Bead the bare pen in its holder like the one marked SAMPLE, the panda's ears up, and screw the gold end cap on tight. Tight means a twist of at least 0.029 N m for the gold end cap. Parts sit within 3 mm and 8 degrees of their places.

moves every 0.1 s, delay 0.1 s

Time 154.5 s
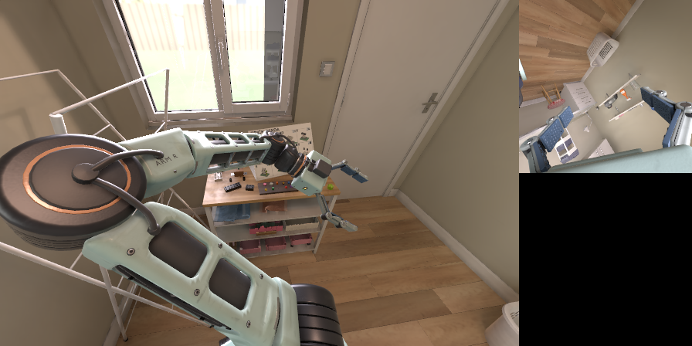C538 R564588325585543469547464580138e453534280

hold
B505498496
B516492485
B529486474
B536483468
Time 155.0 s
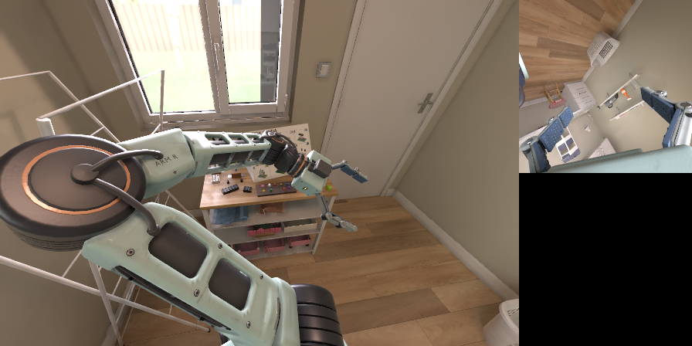C538 R564588325585543469547464580138e453534278

B533485471
B520491482
B510497492
B513500492
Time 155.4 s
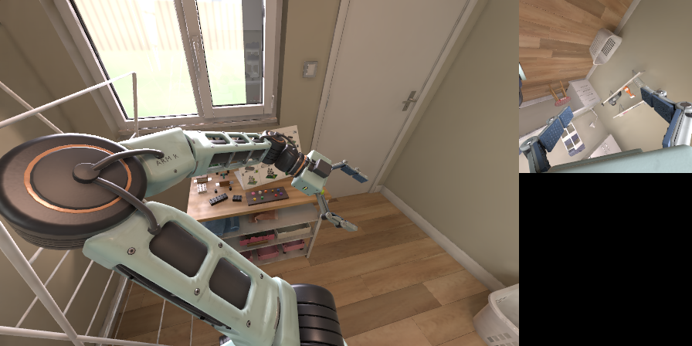C538 R564588325585543469548464580138e453534279

B527501483
B542500474
B553499468
B558499465
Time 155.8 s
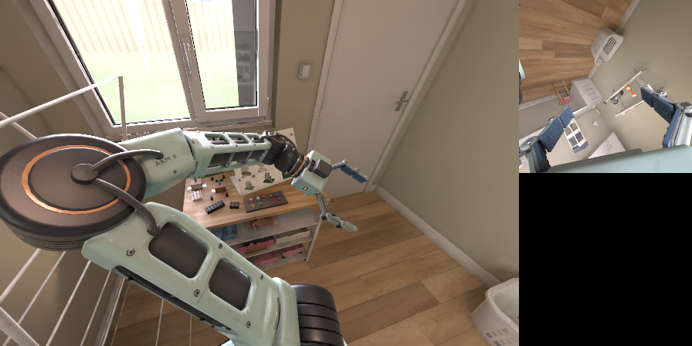C538 R564588325585543469547464580138e454534277

B557499466
B552499469
B543499474
B531500481
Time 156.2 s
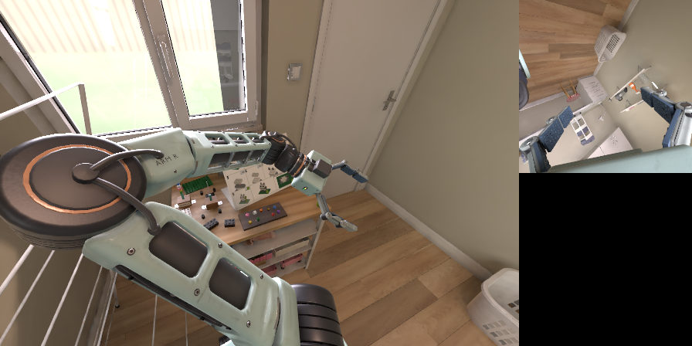C538 R564588325585543469547464580138e454534277

B515500490
hold
hold
hold
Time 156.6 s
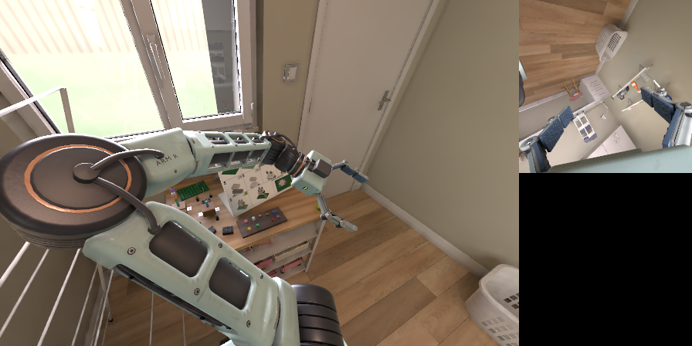C538 R564588325585543469547464580138e453534280

hold
hold
hold
R499500502501500500500
R498501505502499501500
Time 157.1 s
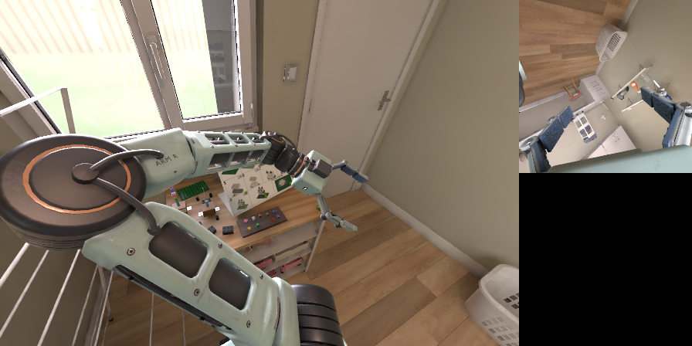C538 R564588325585543469547464580138e453534280

R497501509504497502500e505494493
R495502512507496503500e508491489
R492503516509495504500e510489486
R490503521511495505500e513487485
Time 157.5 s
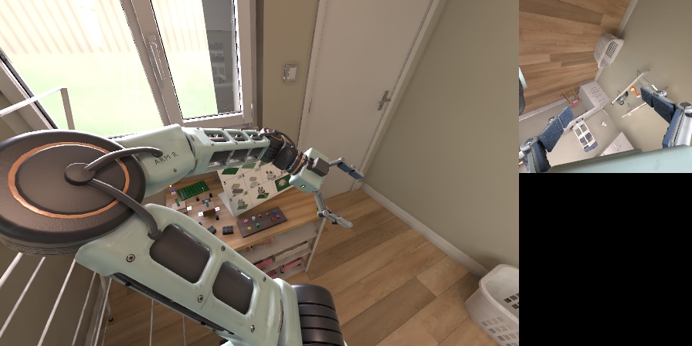C538 R563589330585548477545459579138e455532277

R487503525513494506500e516485483
R484504528515494508500e519483482
R480505530516493510500e523482481
R477505533517493511500e528481481
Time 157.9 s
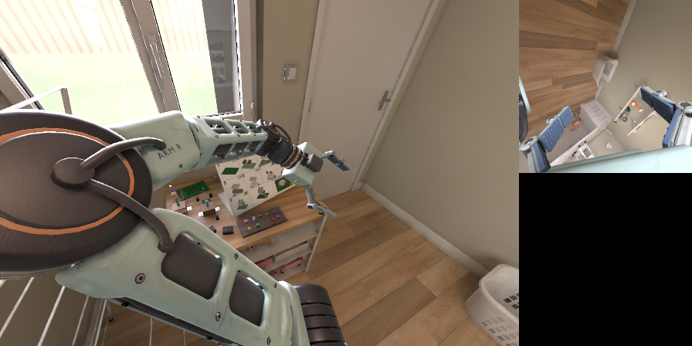C538 R557591341581559495543447573138e461526270

R473505535517493513500e532481483
R468506537517493515500e535481485
R464506537517494518500e538482488
R460505537517495520500e541483491
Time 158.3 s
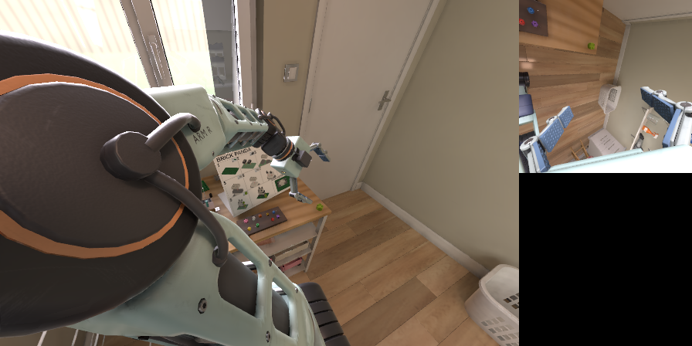C538 R545593357567571519547438563138e474518263

R458505535516496520500e541484496
R456506532514498521500e540487500
R457505528512499521500e538490504
R460505523510500520500e534492506
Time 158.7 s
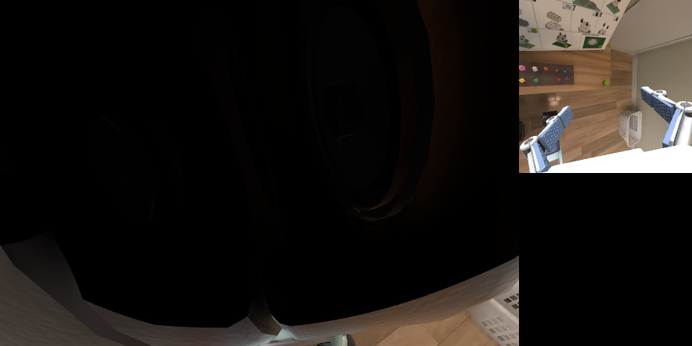C538 R527595372543581540563441551138e491511261

R463505518508501518500e529494507
R466504515506502517500e525496508
R469504512504503515500e520498509
R472505510503503514500e516498510
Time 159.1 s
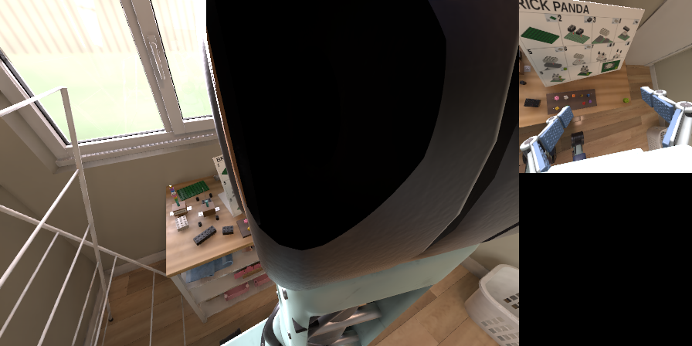C538 R512597380523584548578454543138e504508263

R474507508502503513500e514499510
R475507508502504512500e512499511
R474509507501504512500e509500513
R474510506500504511500
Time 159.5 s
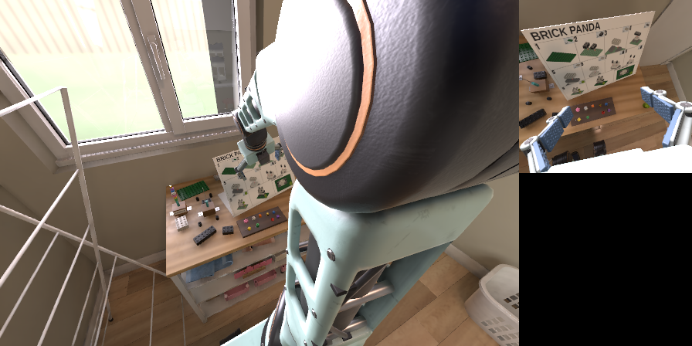C538 R500601384510586550588468536138e511508268

R475512505499504510500
R475513504499505509500
R476514503498505509500
R476513502498504508500e497502513
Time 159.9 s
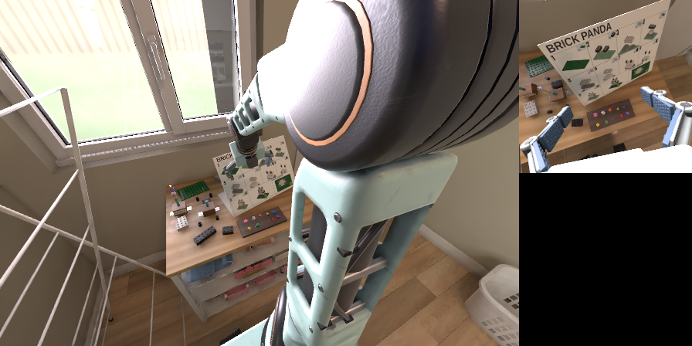C538 R490606386501587549594482530138e513508275

R478513502499503506500e493502511
R476514501499504506500e492502512
R477514501498504505500e492502512
R482512500498504504500e493502510
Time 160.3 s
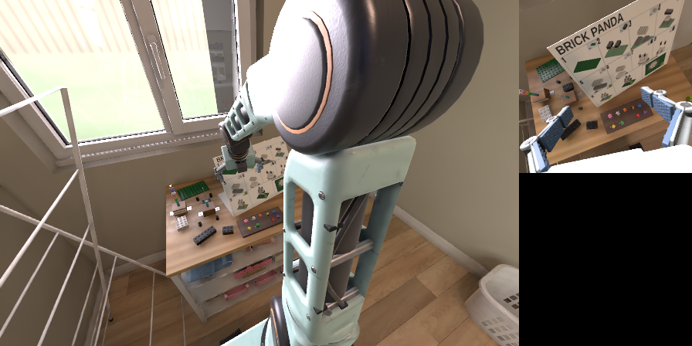C538 R479612387496588547597492524138e511509282

R483511499499503504500e492502508
R485510499499503503500e492502507
R486509499499503503500e493502506
R488508500e493502505
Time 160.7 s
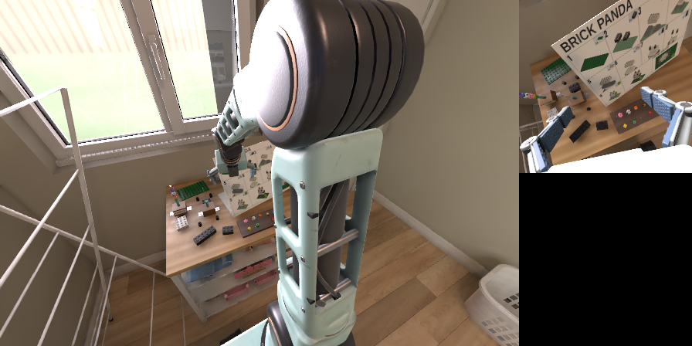C538 R473616387494589546598497520138e508510285

R490507499500502502500e493501504
R492505499e494501503
R494504499500501501500
R495503500
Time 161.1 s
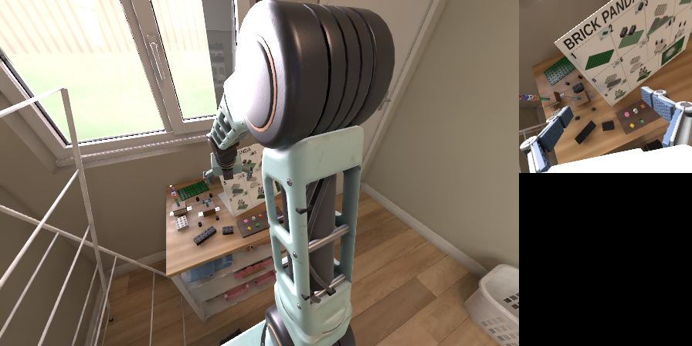C538 R469619387493588546599499517138e505511287

R498502500
R499501500
hold
hold
hold
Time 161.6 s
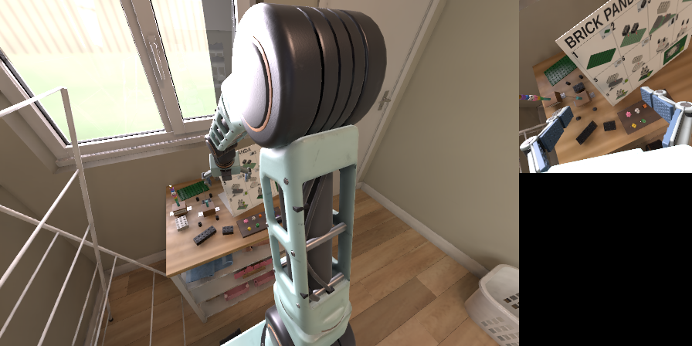C538 R468620387493588546599500517138e505511287

R500502500
R500509500e499509500
R500517500e499518499
R500523500e499523500
R500526500500501500500e499523502
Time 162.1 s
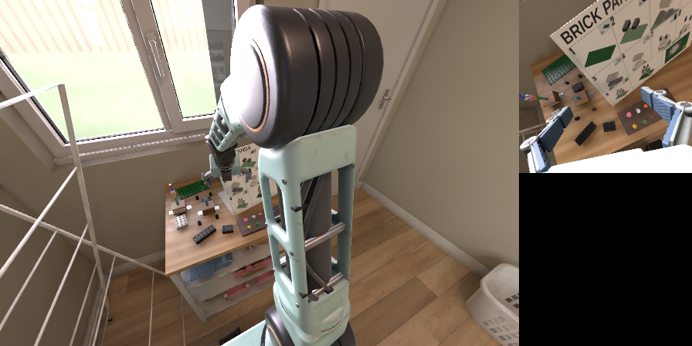C538 R468620387493589546599500517138e504512288

R500526500e499522502
R500521500e500521500
R500520500e501521499
R500519500e501521499
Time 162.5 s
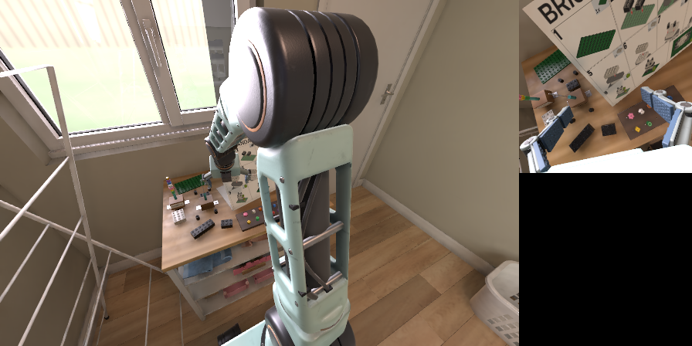C538 R468621387493589546599500516138e504511288

R500516500e501520497
R500508500e501513497
R500502500
hold
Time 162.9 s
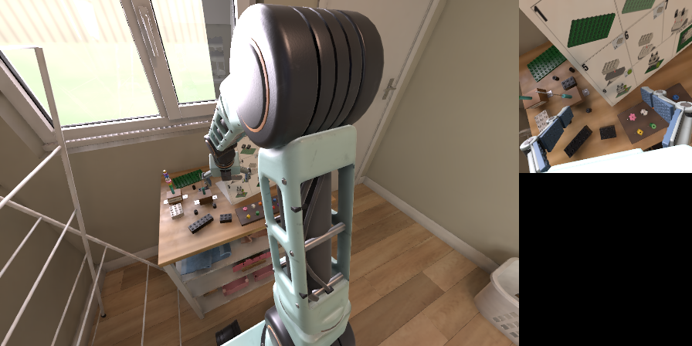C538 R468619387493588546599500516138e504511287

hold
hold
hold
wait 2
R504501498500497500460
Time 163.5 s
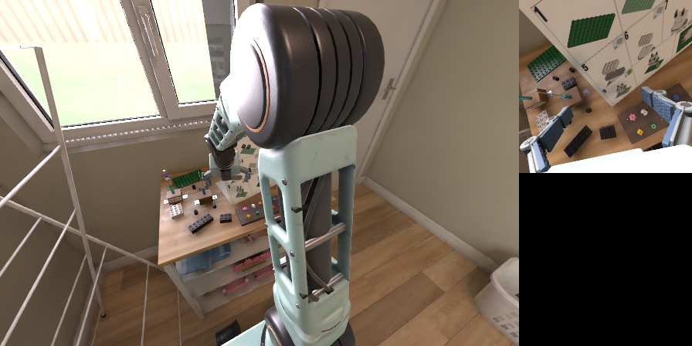C538 R468620387493589546599500516138e504511287

R508503495500494500460
R515506491500490500460
R520509488500486500460
R525510487500484501460
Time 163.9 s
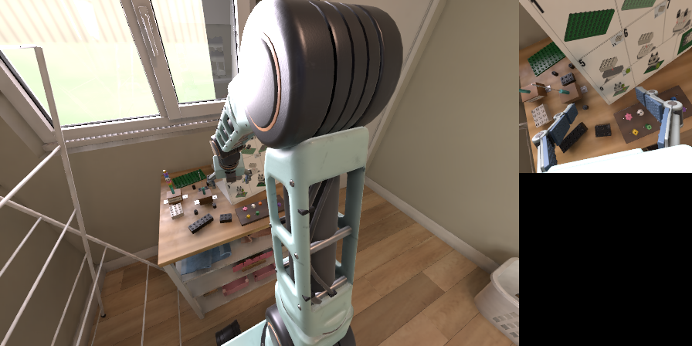C538 R472621385489589545597499524116e507510286

R526511486500483500460
R526512486500483500460
R525513486500482500460
R525514486500482500464
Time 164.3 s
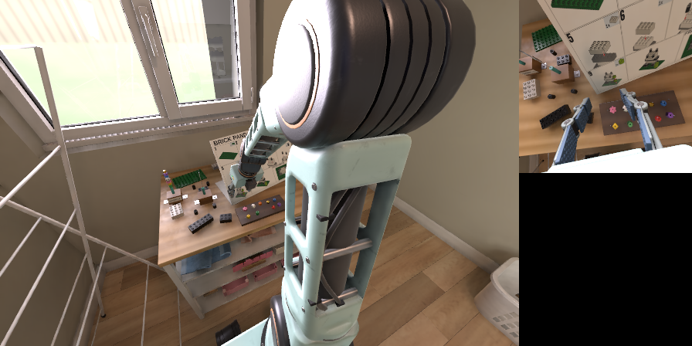C538 R482626378478589541589500547059e513509283

R523514486500482499500
R521515487500483499500
R520515489500484500500
R516512491500488500500
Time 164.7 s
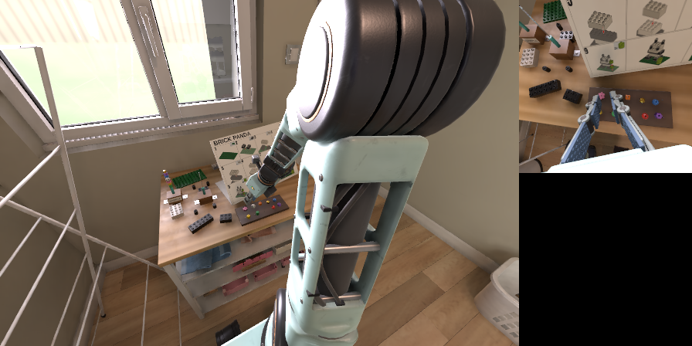C538 R492632372469589534574500568023e517510284

R510508494500492500500
R506506496500494499500
R504504498
R502502499
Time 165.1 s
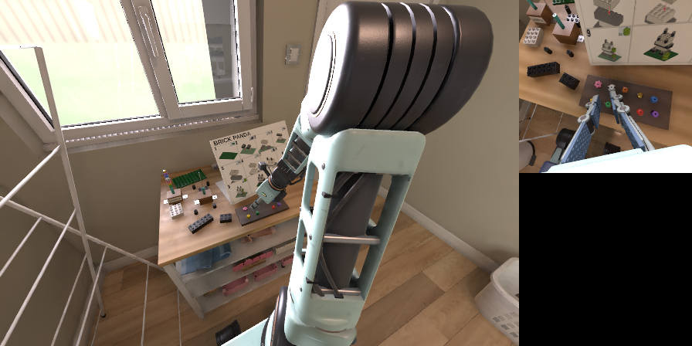C538 R497636369464589529563500577023e520511288

R502501499500499500500
hold
hold
hold
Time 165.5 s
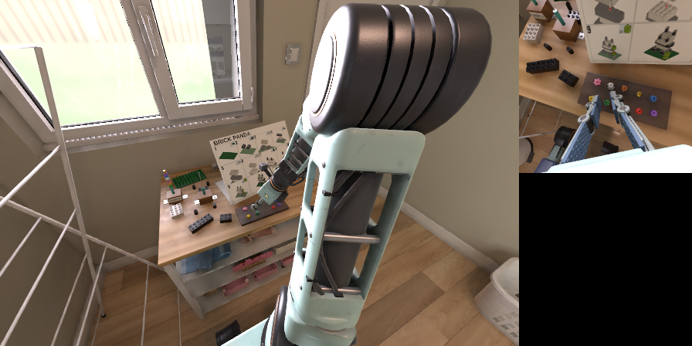C538 R498637368464589529562500578023e520511288

hold
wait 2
R499506500
R498512499499500500500
R499515499
